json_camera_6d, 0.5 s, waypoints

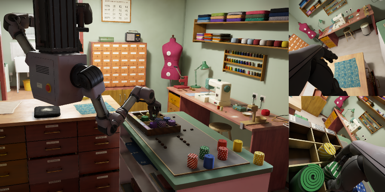R 62 139 1820, 10 95 30, 36 -32 88, 41, tips 15 16 125, 23 73 125, 5 71 125, -12 43 55, -28 40 51. L -512 -336 1986, -3 97 24, -64 17 -75, 96, tips 15 12 123, 26 -105 124, 5 -106 125, -16 -106 122, -40 -102 103. Base. Camera 1545, 3 -97 -24
{"right": {"position": [0.062, 0.139, 1.820], "rotation": [-0.928, -0.019, 0.372, 0.358, -0.320, 0.877], "gripper": 0.041, "thumb": [0.015, 0.016, 0.125], "index": [0.023, 0.073, 0.125], "middle": [0.005, 0.071, 0.125], "ring": [-0.012, 0.043, 0.055], "little": [-0.028, 0.040, 0.051]}, "left": {"position": [-0.512, -0.336, 1.986], "rotation": [0.769, 0.178, -0.614, -0.639, 0.165, -0.751], "gripper": 0.096, "thumb": [0.015, 0.012, 0.123], "index": [0.026, -0.105, 0.124], "middle": [0.005, -0.106, 0.125], "ring": [-0.016, -0.106, 0.122], "little": [-0.040, -0.102, 0.103]}, "base": [0.000, 0.000, 0.000]}

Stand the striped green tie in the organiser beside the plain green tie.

{"right": {"position": [0.062, 0.136, 1.820], "rotation": [-0.928, -0.019, 0.373, 0.358, -0.321, 0.877], "gripper": 0.060, "thumb": [0.015, 0.009, 0.125], "index": [0.024, 0.083, 0.125], "middle": [0.005, 0.084, 0.126], "ring": [-0.012, 0.040, 0.062], "little": [-0.028, 0.039, 0.055]}, "left": {"position": [-0.512, -0.336, 1.986], "rotation": [0.769, 0.177, -0.614, -0.639, 0.165, -0.751], "gripper": 0.096, "thumb": [0.015, 0.012, 0.123], "index": [0.026, -0.105, 0.124], "middle": [0.005, -0.106, 0.125], "ring": [-0.016, -0.106, 0.122], "little": [-0.040, -0.102, 0.103]}, "base": [0.000, 0.000, 0.000]}
